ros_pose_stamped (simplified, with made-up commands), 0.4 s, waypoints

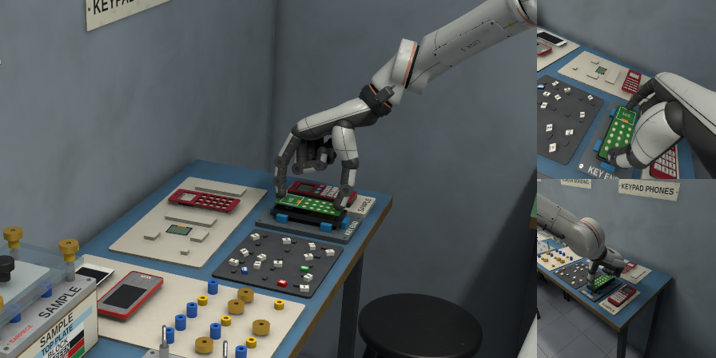R 615 -91 60, 0 29 -96, 99 10 3, 61, tips 22 11 177, 22 123 178, 9 63 90, -15 60 80, -31 59 73. Base. Camera 42 1292 705, 40 -83 -38, -89 -45 5
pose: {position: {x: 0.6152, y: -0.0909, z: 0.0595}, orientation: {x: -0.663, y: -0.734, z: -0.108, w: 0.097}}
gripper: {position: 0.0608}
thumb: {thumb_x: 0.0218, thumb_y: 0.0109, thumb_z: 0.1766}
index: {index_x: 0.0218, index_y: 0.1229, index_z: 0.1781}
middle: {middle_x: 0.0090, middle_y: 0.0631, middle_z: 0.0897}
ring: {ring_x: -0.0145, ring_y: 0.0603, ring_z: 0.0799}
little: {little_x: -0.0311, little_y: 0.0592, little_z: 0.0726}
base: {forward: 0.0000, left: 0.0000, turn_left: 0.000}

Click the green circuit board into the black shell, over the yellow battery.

pose: {position: {x: 0.6147, y: -0.0901, z: 0.0565}, orientation: {x: -0.665, y: -0.733, z: -0.098, w: 0.099}}
gripper: {position: 0.0456}
thumb: {thumb_x: 0.0219, thumb_y: 0.0190, thumb_z: 0.1766}
index: {index_x: 0.0216, index_y: 0.1154, index_z: 0.1782}
middle: {middle_x: 0.0090, middle_y: 0.0626, middle_z: 0.0900}
ring: {ring_x: -0.0148, ring_y: 0.0607, ring_z: 0.0798}
little: {little_x: -0.0303, little_y: 0.0590, little_z: 0.0729}
base: {forward: 0.0000, left: -0.0001, turn_left: 0.000}
